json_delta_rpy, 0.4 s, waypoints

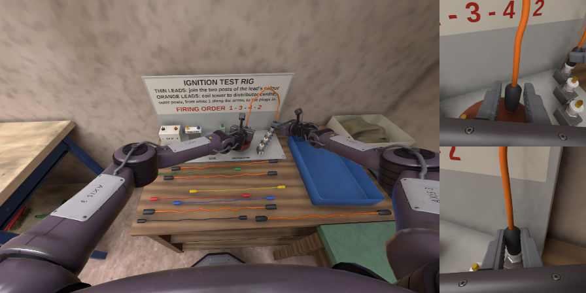R 771 -361 102, 82 38 -43, 42 -91 0, 19. L 716 -180 127, 81 -40 -42, -44 -90 0, 28. Base. Head -3 48. Camera 138 -9 644, 66 -4 -75, -6 -100 0

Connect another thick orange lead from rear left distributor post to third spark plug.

{"right": {"position": {"x": -6.1, "y": -1.6, "z": 4.0}, "rotation": {"roll": -0.3, "pitch": 0.6, "yaw": 0.1}, "grip": 0.30}, "left": {"position": {"x": -5.9, "y": 2.3, "z": 0.0}, "rotation": {"roll": 0.3, "pitch": 0.2, "yaw": -0.1}}, "base": {"forward": -0.4, "left": 0.2, "turn_left": 0.0}}
